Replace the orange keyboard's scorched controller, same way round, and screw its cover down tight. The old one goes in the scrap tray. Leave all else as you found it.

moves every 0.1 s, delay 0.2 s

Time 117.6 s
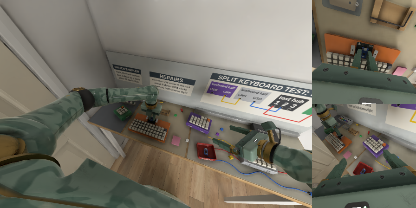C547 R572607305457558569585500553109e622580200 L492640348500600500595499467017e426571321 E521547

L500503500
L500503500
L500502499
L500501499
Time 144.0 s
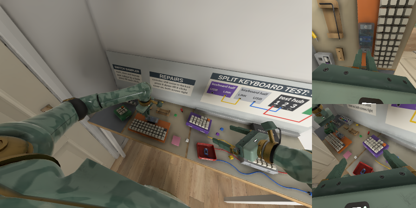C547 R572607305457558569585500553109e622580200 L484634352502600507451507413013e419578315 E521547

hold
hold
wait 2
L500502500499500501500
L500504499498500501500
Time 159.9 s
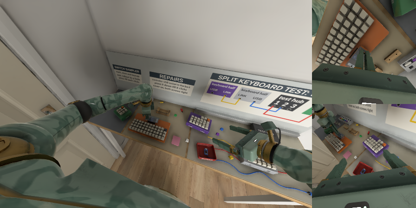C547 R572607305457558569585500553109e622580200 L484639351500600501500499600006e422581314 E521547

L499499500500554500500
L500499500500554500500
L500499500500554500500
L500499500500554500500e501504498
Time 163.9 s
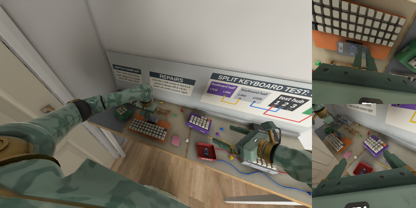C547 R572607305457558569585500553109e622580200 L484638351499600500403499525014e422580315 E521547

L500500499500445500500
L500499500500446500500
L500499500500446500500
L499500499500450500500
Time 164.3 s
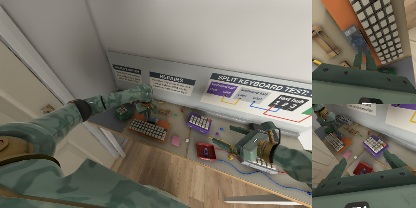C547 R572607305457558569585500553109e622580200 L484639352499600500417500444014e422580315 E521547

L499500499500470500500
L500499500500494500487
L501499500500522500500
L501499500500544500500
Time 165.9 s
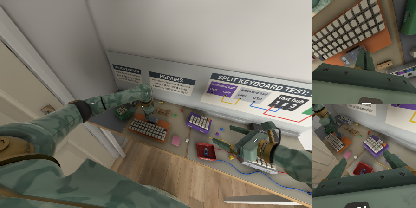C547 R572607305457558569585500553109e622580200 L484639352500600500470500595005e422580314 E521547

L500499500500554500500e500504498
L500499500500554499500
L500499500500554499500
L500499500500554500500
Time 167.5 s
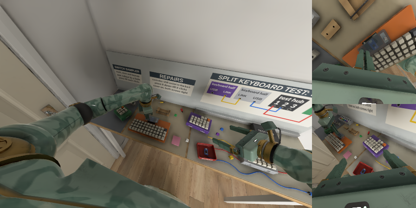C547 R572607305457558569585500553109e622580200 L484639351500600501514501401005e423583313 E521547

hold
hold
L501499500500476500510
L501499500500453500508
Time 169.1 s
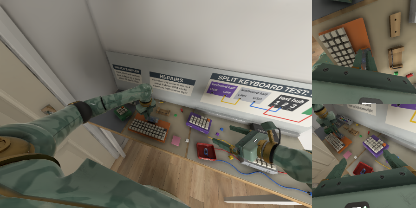C547 R572607305457558569585500553109e622580200 L484639352500600500569500573013e422581314 E521547

L500499500501446500500
L500499500500446500500e501502500
L500500500500446500500
L500500500500446500500
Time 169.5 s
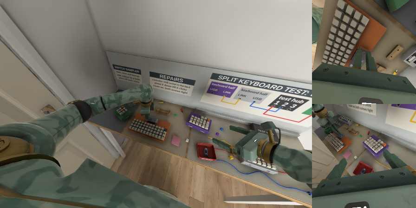C547 R572607305457558569585500553109e622580200 L484638352500600501493499600013e422580314 E521547

L500499500500445500500
L499499499500445500500
L499500499500446500500
L500500500500446500500
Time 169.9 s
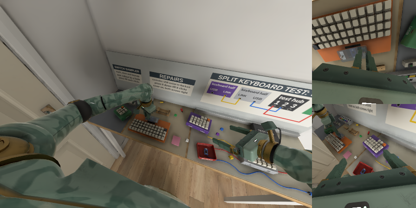C547 R572607305457558569585500553109e622580200 L484638351499600500415499553013e422580314 E521547

L500500500501445500500
L500499499501446500500
L500499499500446500500e501501499
L500500500500446500500
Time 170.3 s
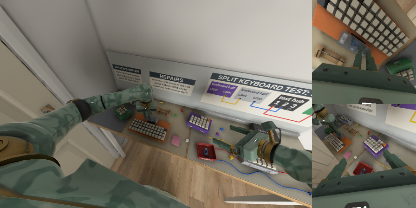C547 R572607305457558569585500553109e622580200 L484638351499600501402500483013e422579315 E521547

L500500500500446500500
L500500500500449500500
L499500500500469500500
L499499499500489500500
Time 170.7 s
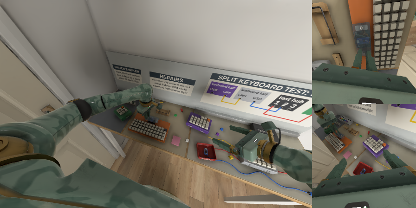C547 R572607305457558569585500553109e622580200 L484639352500600500446500416013e422579315 E521547

L500499499
hold
hold
hold
hold
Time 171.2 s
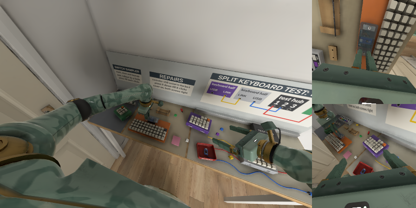C547 R572607305457558569585500553109e622580200 L484639351500600500462500407013e422579315 E521547

hold
L500500500500524500487
L500500500500547500500
L500500500500553500500
L500500500500554500500
L500500500500555500500
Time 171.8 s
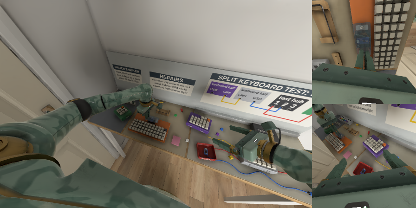C547 R572607305457558569585500553109e622580200 L484639352499600500433500426006e422579315 E521547

L500500500500555500500
L500499500499554500500e501504498
L500499500499554500500
L500499500500554499500
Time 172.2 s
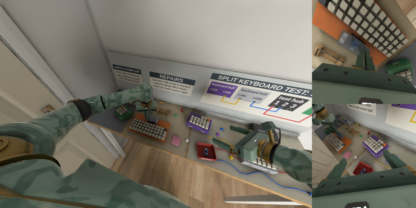C547 R572607305457558569585500553109e622580200 L484639352499600501400499501006e422579315 E521547

L500499500500554499500
L500499500500554500500
L501499500500554500500
L501499500500554500500
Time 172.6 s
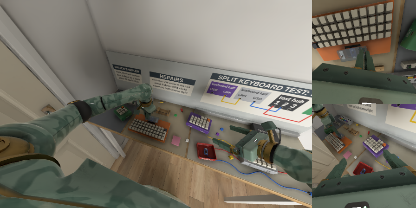C547 R572607305457558569585500553109e622580200 L484639351500600501433499574006e422581314 E521547

L501499500500555500500
L500499500500555500500
L500499500500554500500
L499499500500555500500
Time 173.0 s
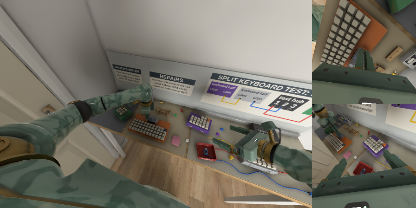C547 R572607305457558569585500553109e622580200 L484639351500600500520500598006e422581314 E521547

L500499500500555500500
L500499500500555500500e501504498
L500499500500555500500
L500499500500554500500
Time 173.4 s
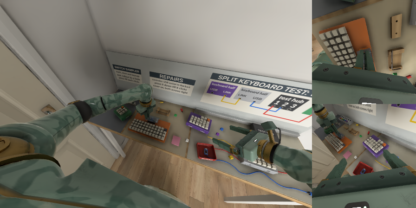C547 R572607305457558569585500553109e622580200 L484639351500600500580500560006e422581314 E521547

L500499500500554500500
L500499499499555499500
L500499499499555499500
L500499500500555500500
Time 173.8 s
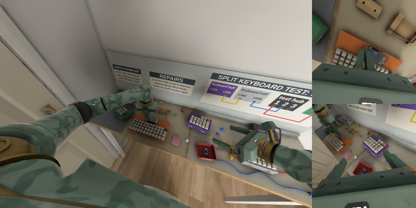C547 R572607305457558569585500553109e622580200 L484638352499600501596501471006e422582313 E521547

L500499500500555500500
L500500499500554500500
L500500499500551500500
L500500499500532500500
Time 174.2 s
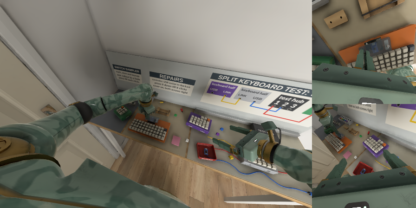C547 R572607305457558569585500553109e622580200 L484638352499600500551500414006e422582313 E521547

hold
hold
hold
L500500500500478500510
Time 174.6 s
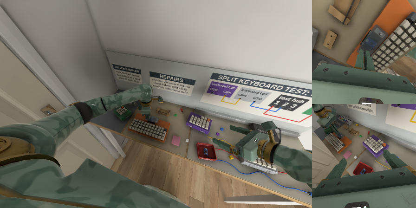C547 R572607305457558569585500553109e622580200 L484638351499600501506501400006e422582313 E521547

L500499500500459500508e501501499
L500495500500470500500
L501492499500489500500
L511491495
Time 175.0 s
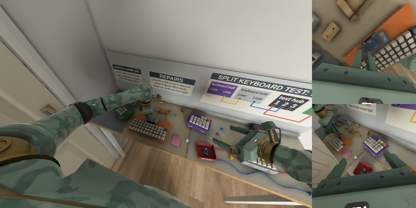C547 R572607305457558569585500553109e622580200 L484638352499600500541501409014e423582313 E521547

L522492491
L529495489
L531498489
L524499491
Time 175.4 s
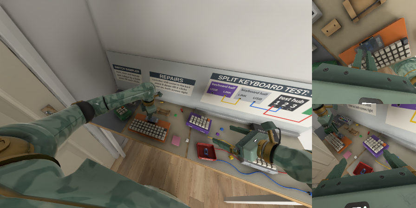C547 R572607305457558569585500553109e622580200 L490635349499600500545501411014e428582315 E521547

L515499494500497500500
L506500497500478499500
L501500499500458499500
L500500500500449500500
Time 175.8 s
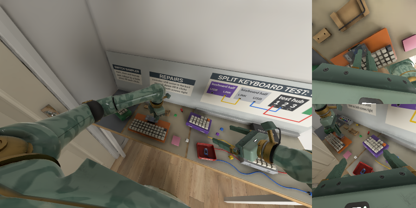C547 R572607305457558569585500553109e622580200 L500635346499600500551501414014e434582316 E521547

L500499500500448500500
L500500499501448500500e500501499
L499500500501447500500
L499500500500447500500
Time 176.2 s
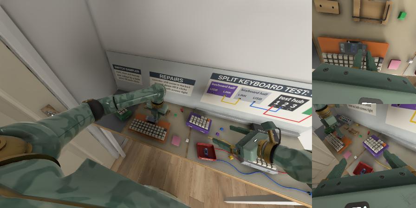C547 R572607305457558569585500553109e622580200 L500635346500600500596500473014e434581316 E521547

L500499500500448500500
L500499499500448500500
L500499499500448500500
L500500500500448500500
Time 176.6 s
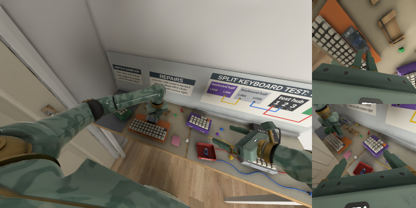C547 R572607305457558569585500553109e622580200 L500635346500600501586500551014e433580317 E521547

L500500500500448500500
L500499500500447500500
L500499500500447500500e500500500
L499500500500448500500
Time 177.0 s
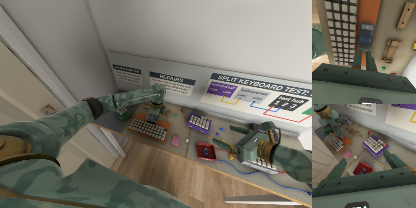C547 R572607305457558569585500553109e622580200 L500635346500600501523499597014e433579318 E521547

L499500499500448500500
L500499499500448500500
L500499500500448500500
L500500500500448500500
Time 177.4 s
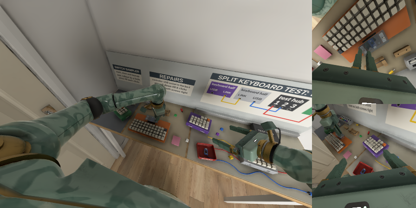C547 R572607305457558569585500553109e622580200 L500635346500600501455499589014e433579318 E521547

L500500499500447500500
L499500499500447500500
L499499500500448500500e500500500
L500499500500448500500
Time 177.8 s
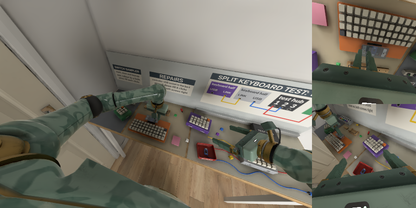C547 R572607305457558569585500553109e622580200 L500635346500600500404500529014e433577319 E521547

L500500500500448500500
L500500500501448500500
L500499499501451500500
L500499499500470500500
